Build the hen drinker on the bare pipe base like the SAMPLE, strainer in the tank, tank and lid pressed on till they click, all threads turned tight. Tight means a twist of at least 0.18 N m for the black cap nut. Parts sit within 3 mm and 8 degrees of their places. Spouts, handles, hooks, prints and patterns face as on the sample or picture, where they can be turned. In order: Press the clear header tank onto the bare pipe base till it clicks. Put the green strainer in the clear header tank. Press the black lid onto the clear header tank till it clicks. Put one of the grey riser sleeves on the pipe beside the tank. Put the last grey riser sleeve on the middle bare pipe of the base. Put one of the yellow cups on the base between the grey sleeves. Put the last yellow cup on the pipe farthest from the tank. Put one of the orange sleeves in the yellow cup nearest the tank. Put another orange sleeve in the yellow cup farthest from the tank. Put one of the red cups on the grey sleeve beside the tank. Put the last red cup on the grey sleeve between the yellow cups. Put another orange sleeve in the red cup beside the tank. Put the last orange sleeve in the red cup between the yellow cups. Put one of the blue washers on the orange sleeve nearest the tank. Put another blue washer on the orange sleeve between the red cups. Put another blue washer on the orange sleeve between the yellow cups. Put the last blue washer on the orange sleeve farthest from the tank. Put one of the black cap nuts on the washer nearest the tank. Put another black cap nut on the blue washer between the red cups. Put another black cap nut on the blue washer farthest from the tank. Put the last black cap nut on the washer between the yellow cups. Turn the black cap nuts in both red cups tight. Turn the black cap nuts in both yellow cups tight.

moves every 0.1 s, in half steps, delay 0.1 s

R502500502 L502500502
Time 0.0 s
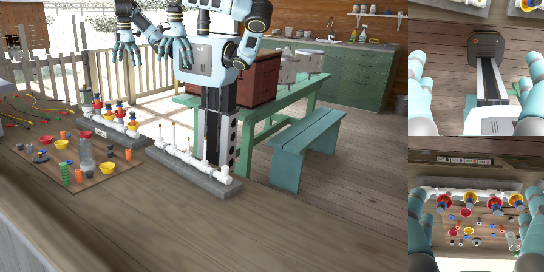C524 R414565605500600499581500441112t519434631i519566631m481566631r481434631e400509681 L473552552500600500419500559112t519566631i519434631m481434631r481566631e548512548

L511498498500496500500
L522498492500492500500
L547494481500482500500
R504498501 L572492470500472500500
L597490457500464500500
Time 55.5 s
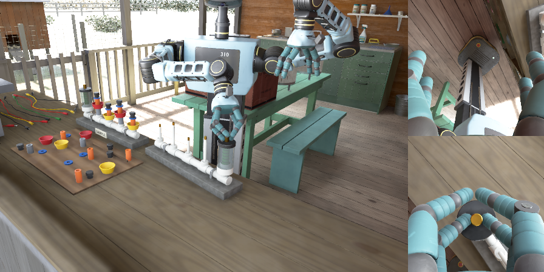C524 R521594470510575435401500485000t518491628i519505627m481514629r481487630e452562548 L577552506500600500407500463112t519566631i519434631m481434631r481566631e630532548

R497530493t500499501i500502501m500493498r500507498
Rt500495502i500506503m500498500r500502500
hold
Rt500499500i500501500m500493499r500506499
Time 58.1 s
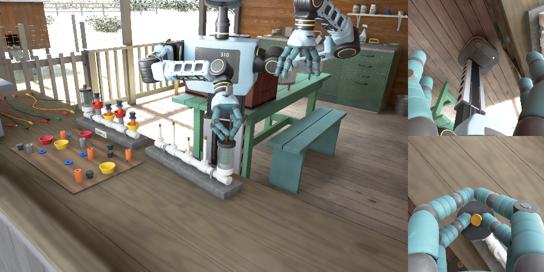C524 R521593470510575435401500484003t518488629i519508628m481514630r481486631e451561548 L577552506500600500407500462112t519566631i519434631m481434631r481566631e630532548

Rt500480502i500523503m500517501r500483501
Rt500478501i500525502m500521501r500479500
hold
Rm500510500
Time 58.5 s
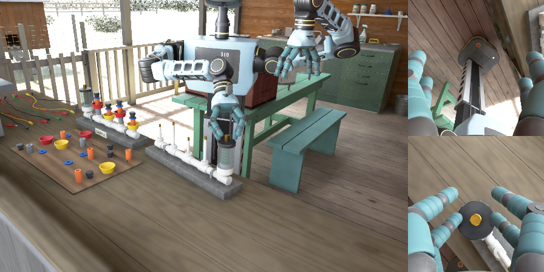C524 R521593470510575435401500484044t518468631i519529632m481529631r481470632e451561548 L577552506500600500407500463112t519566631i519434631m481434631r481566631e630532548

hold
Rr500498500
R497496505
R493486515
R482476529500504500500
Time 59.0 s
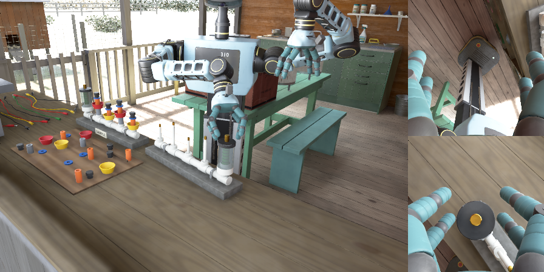C524 R521593470510575435401500484056t518464631i519536631m481536631r481464631e451561548 L577552506500600500407500462112t519566631i519434631m481434631r481566631e630532548

R458466546500508500500
R429468559500514500500e436500515
R397478562500518500500
R373494561500522500500
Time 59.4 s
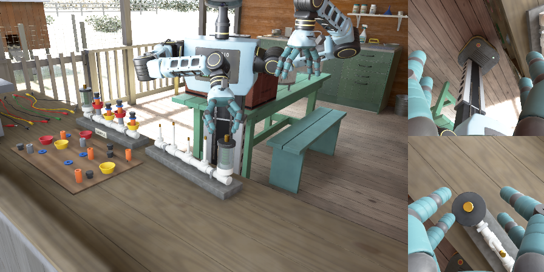C524 R516589476508575434401500488056t518464631i519536631m481536631r481464631e445560550 L577552506500600500407500463112t519566631i519434631m481434631r481566631e630532548

R360510555502524500500
R355520549502526500500
R352526545502526500500
R352530545502526500500
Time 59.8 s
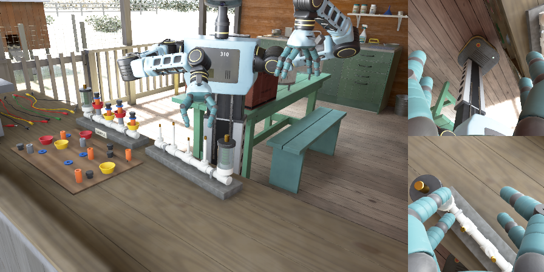C524 R495589484501575434400501499056t518464631i519536631m481536631r481464631e428562556 L577552506500600500407500463112t519566631i519434631m481434631r481566631e630532548

R350532542502526500500
R350532542502526500500
R350532542502526502500
R350532542502526502500
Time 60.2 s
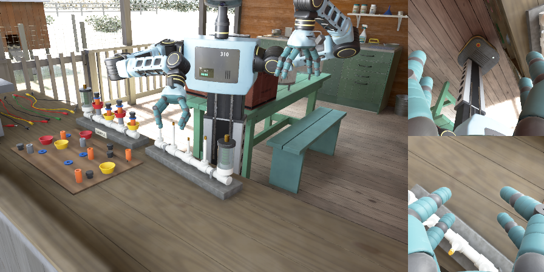C524 R469594491491575435401501515056t518464631i519536631m481536631r481464631e410565572 L577552506500600500407500462112t519566631i519434631m481434631r481566631e630532548

R352532543502526502500
R352530543500526500500
R352530543500526500500
R352530543500526500500
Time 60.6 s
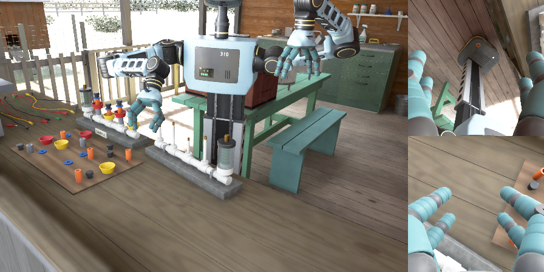C524 R448599496483575436404500527056t518464631i519536631m481536631r481464631e402566583 L577552506500600500407500462112t519566631i519434631m481434631r481566631e630532548

R352532543502526500500
R352532543502526502500
R353530541500526502500
R355530541500526502500
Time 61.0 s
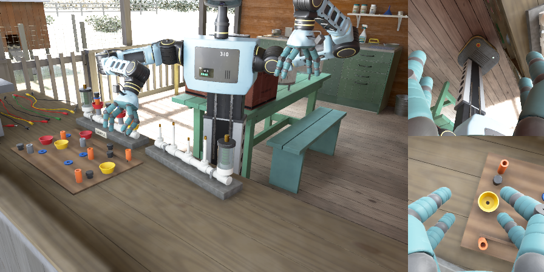C524 R422604503473575440409500541056t518464631i519536631m481536631r481464631e395565602 L577552506500600500407500462112t519566631i519434631m481434631r481566631e630532548

R355528541500526500500
R354530543500526500500
R354530543500524500500
R354530543500524502500
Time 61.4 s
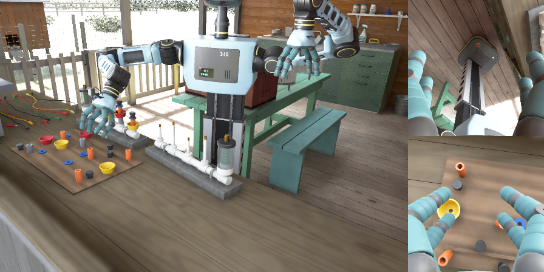C524 R398609509465576444416501554056t518464631i519536631m481536631r481464631e393563614 L577552506500600500407500462112t519566631i519434631m481434631r481566631e630532548

R355528541500524502500
R355530541500526502500
R355530541500526500500
R356530544500526500500
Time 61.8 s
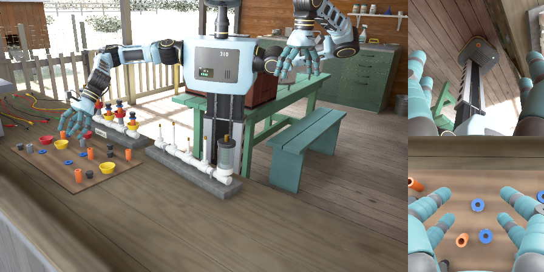C524 R378614514459575449422500563056t518464631i519536631m481536631r481464631e393562618 L577552506500600500407500462112t519566631i519434631m481434631r481566631e630532548

R356528542500526502500
R356528542500526502500
R356528542500524502500
R363528539500524502500
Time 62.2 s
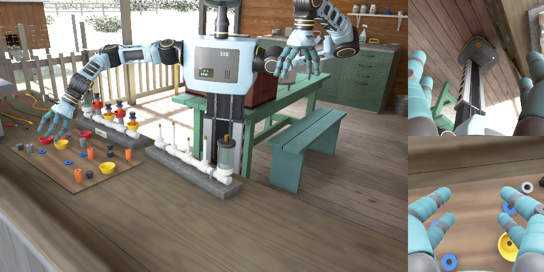C524 R354619520452576455432500573056t518464631i519536631m481536631r481464631e393563620 L577552506500600500407500462112t519566631i519434631m481434631r481566631e630532548

R378524536500520502500
R402520529500518502500
R430514522500514500500
R454508515
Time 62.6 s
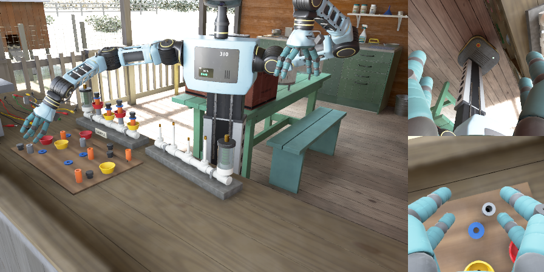C524 R334623526447576461441500580056t518464631i519536631m481536631r481464631e393565616 L577552506500600500407500463112t519566631i519434631m481434631r481566631e630532548

hold
R491500504500502502500
R498498502
hold
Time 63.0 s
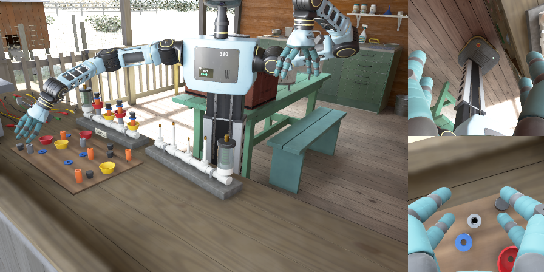C524 R327624528446576463444500583056t518464631i519536631m481536631r481464631e393566614 L577552506500600500407500463112t519566631i519434631m481434631r481566631e630532548

hold
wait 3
R506498499
hold
hold
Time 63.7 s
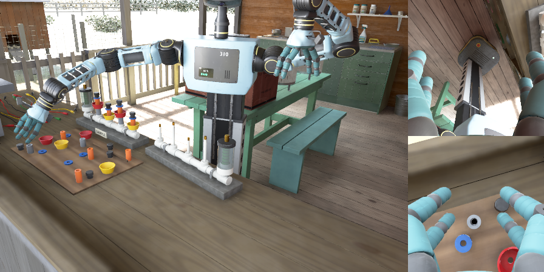C524 R327624527446575463444500583056t518464631i519536631m481536631r481464631e393566614 L577552506500600500407500463112t519566631i519434631m481434631r481566631e630532548

hold
R504502501t500501500i500499500m500499500r500501500
R506518501t500512500i500488500m500488500r500512500e499500494
R508538502
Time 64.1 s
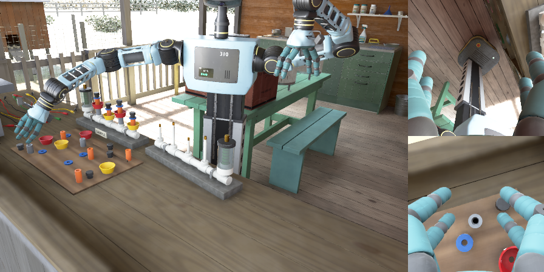C524 R328625527446575463444500583055t518464631i519535631m481536631r481464631e393566614 L577552506500600500407500463112t519566631i519434631m481434631r481566631e630532548

R508544502t500512500i500488500m500488500r500512500
R505540503t500511500i500489500m500488500r500512500
R504526503t500504499i500494499m500494499r500506499
Rt500504500i500495500m500495500r500504500
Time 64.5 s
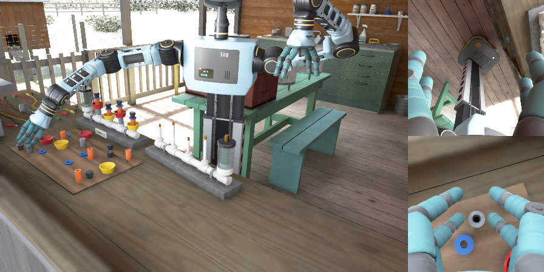C524 R329632527446575463444500583023t518480631i519520631m481520631r481480631e394567612 L577552506500600500407500462112t519566631i519434631m481434631r481566631e630532548

Rt500503499i500495499m500495499r500504499
Rt500508498i500490497m500490497r500510497
Rt500501499i500497499m500497499r500502499
Rt500503499i500494498m500492497r500508498
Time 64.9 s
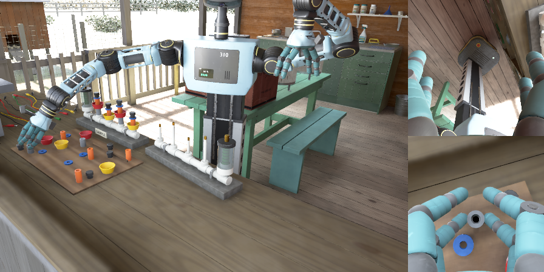C524 R329632527446575463444500583013t518485630i519514630m481517631r481482631e394568612 L577552506500600500407500463112t519566631i519434631m481434631r481566631e630532548

R502490502t500497502i500504502m500500501r500501501
R502482502
R502468502t500498501
R502462500m500499500r500502500
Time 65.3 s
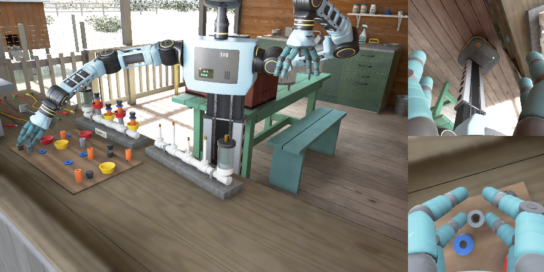C524 R329631527446575463444500583016t518483631i519516631m481518632r481481632e394567613 L577552506500600500407500462112t519566631i519434631m481434631r481566631e630532548

R502462500i500501500r500503499
R502468500m500498499
hold
hold
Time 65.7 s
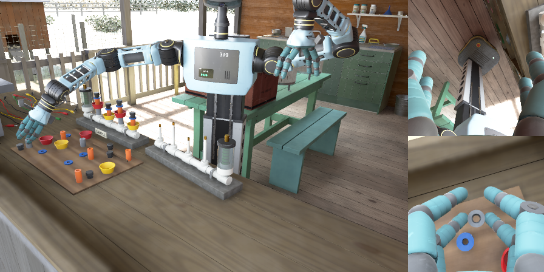C524 R329626527446575463444500583018t518483631i519517631m481518632r481482632e393566614 L577552506500600500407500463112t519566631i519434631m481434631r481566631e630532548

Rm500497499
Rr500503499
hold
Rm500497499
R504496501
R515494499500498500500m500496499
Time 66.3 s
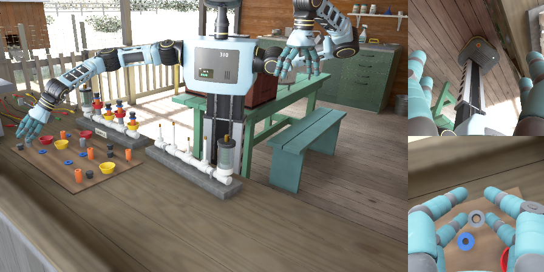C524 R329625527446575463444500583018t518483631i519517631m481518631r481482631e393565614 L577552506500600500407500463112t519566631i519434631m481434631r481566631e630532548

R532490494500494500500
R558486488500490500500
R584480479500484500500
R608474473500480500500r500504499
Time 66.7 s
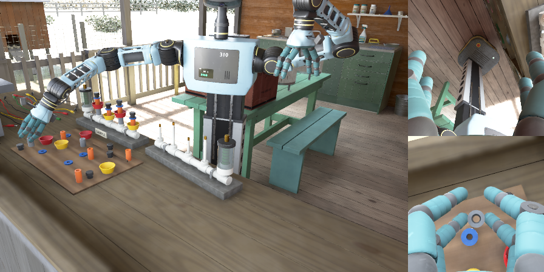C524 R333624526446575462442500581018t518483631i519517631m481518631r481482631e393565616 L577552506500600500407500462112t519566631i519434631m481434631r481566631e630532548

R625470467500476500500m500496498
R636466465500474500500
R640466464500474498500r500504498
R640466464500474498500m500496499
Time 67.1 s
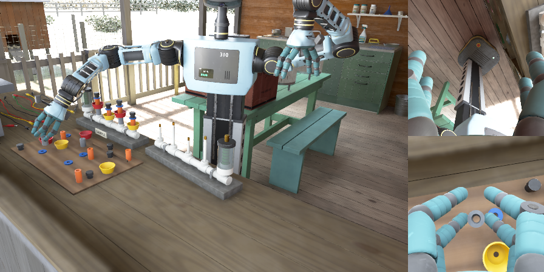C524 R353619521452575455432500573018t518483631i519517631m481517631r481482631e393563620 L577552506500600500407500462112t519566631i519434631m481434631r481566631e630532548

R640466464500474498500
R640466464500474500500
R640466464500472500500
R640466464500472498500m500495499e498498469
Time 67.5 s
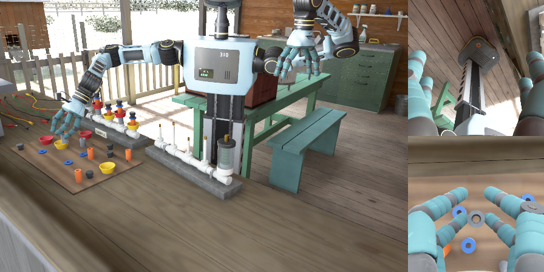C524 R373615515458575450423500564018t518483631i519517631m481518631r481482631e393562620 L577552506500600500407500463112t519566631i519434631m481434631r481566631e630532548

R641466462500472498500r500505499e500502461
R640466464500474498500e502506451
R640468464500474500500e503508446
R640468464500474500500
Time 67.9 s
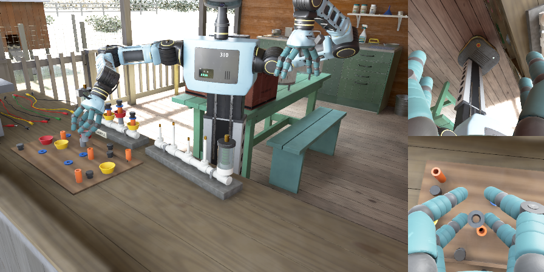C524 R395609510466575444415500552018t518483631i519517631m481517631r481482631e393563614 L577552506500600500407500463112t519566631i519434631m481434631r481566631e630532548

R640466464500474500500
R640466466500474498500m500495499
R640466466500474498500
R638466465498474500500
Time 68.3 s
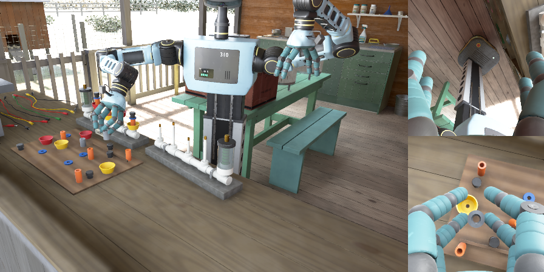C524 R420604503475576440408500538018t518483631i519517631m481517631r481482631e395565601 L577552506500600500407500463112t519566631i519434631m481434631r481566631e630532548

R640466466498472500500
R640466466498472500500
R640466466500474500500r500506499e542496405
R638466465500474500500
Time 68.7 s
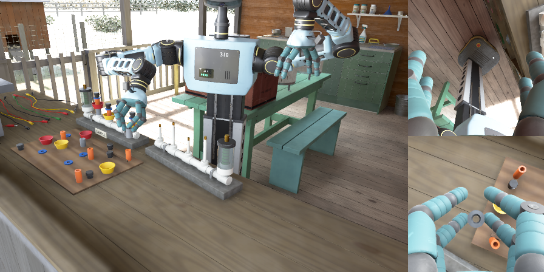C524 R440599498483575437404500526018t518483631i519517631m481517631r481482631e398566590 L577552506500600500407500463112t519566631i519434631m481434631r481566631e630532548

R638466465500474500500
R638466465500474498500m500494498
R640466468498472498500
R640466468498472498500
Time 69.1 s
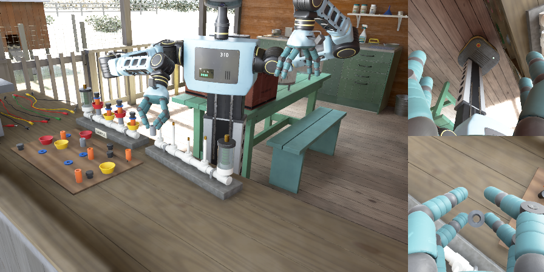C524 R462594492491576435401499513018t518483631i519517631m481517631r481483632e407565575 L577552506500600500407500463112t519566631i519434631m481434631r481566631e630532548

R638468467498472500500r500506498
R638470467500474500500
R636474467500474500500
R623482470498476500500
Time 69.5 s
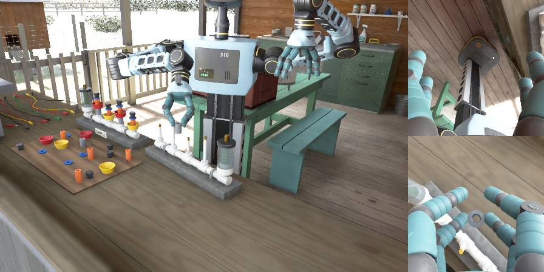C524 R487589486502576435400500496018t518483631i519517631m481517631r481483632e423562559 L577552506500600500407500463112t519566631i519434631m481434631r481566631e630532548

R603492477498480498500
R573504485498486498500r500506497
R547512491498490498500
R523512497
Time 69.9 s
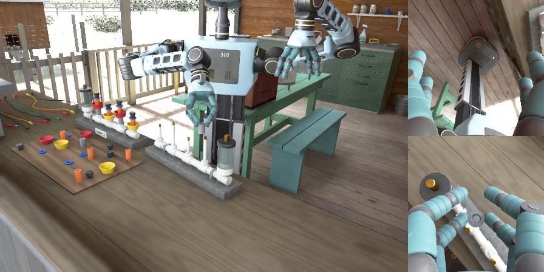C524 R502587482508576435401500487018t518483631i519517631m481517631r481483631e431561554 L577552506500600500407500462112t519566631i519434631m481434631r481566631e630532548

hold
hold
hold
hold
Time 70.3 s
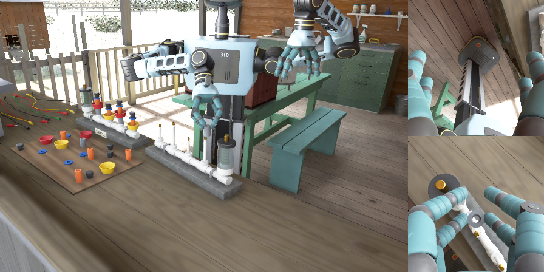C524 R506589481510575435401500484018t518483631i519517631m481517631r481483631e433562554 L577552506500600500407500463112t519566631i519434631m481434631r481566631e630532548

hold
Rm500494497
R495498505
Rr500507499
R495500505m500494498
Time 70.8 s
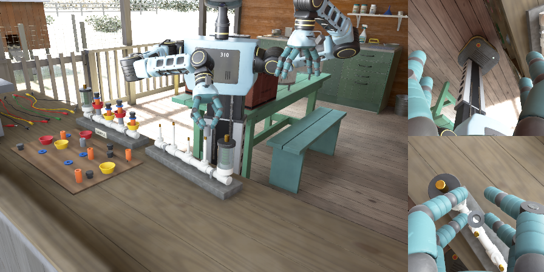C524 R505589481510575435401500484018t518483631i519517631m481517630r481483631e433562554 L577552506500600500407500462112t519566631i519434631m481434631r481566631e630532548

hold
hold
Rm500494499
hold
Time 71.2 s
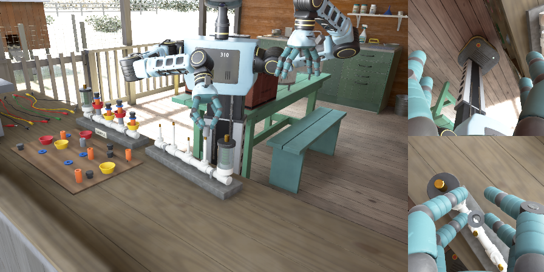C524 R505589482510575435401500484018t518483631i519517631m481517630r481483632e433562554 L577552506500600500407500463112t519566631i519434631m481434631r481566631e630532548

hold
Rr500507497
hold
R498498510
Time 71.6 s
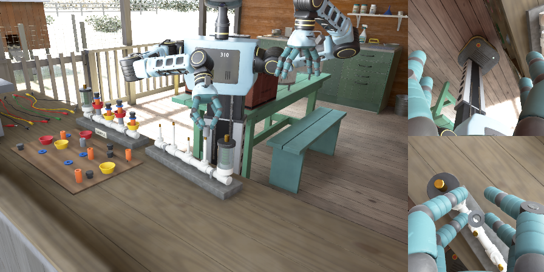C524 R505589482510575435401500484018t518483631i519517631m481518631r481483631e433562554 L577552506500600500407500462112t519566631i519434631m481434631r481566631e630532548

R496500518m500493498
R496502528
R497504534r500506498
R495506532
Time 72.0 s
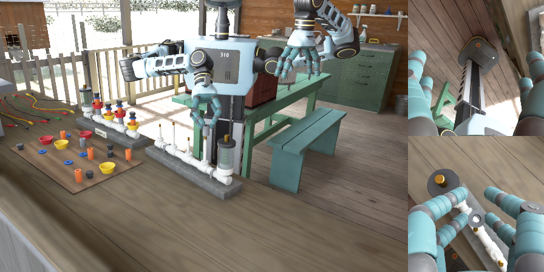C524 R505589484510575435401500484018t518483631i519517631m481518631r481483631e432562554 L577552506500600500407500462112t519566631i519434631m481434631r481566631e630532548

R497508526
R499512516
R498516510m500492498
R499520506
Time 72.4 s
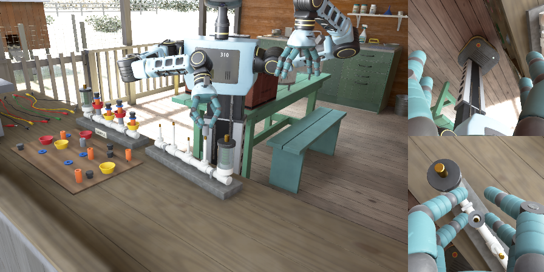C524 R504591488511575435401500484018t518483631i519517631m481517631r481483631e430563555 L577552506500600500407500463112t519566631i519434631m481434631r481566631e630532548

R499522504
R497526504
R498534502
R497546504
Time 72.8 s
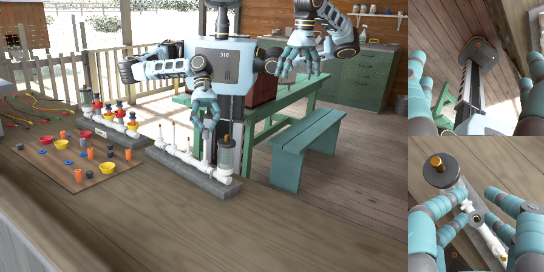C524 R504595488510575435401500484018t518483631i519517631m481517631r481483631e430565556 L577552506500600500407500462112t519566631i519434631m481434631r481566631e630532548

R499558504
R499566504
R499570504
R499566504
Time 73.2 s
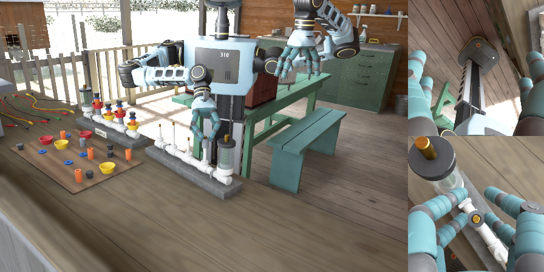C524 R504604488510575435401500484018t518483631i519517631m481517631r481483631e429568557 L577552506500600500407500462112t519566631i519434631m481434631r481566631e630532548

R499558504m500493497
R497544504
R498534502
R498524502
